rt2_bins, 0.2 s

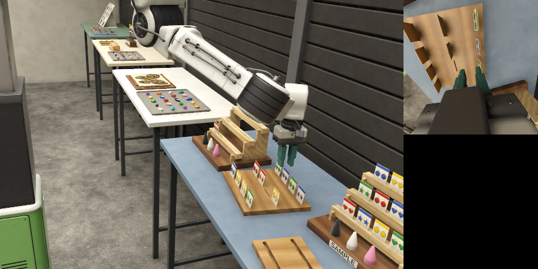R 740 -88 117, 0 1 -100, 99 -13 0, 24. Base. Camera 50 -1043 671, 35 86 -38, 93 -36 5

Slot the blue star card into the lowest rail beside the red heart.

0 133 94 119 128 128 125 191 128 128 128
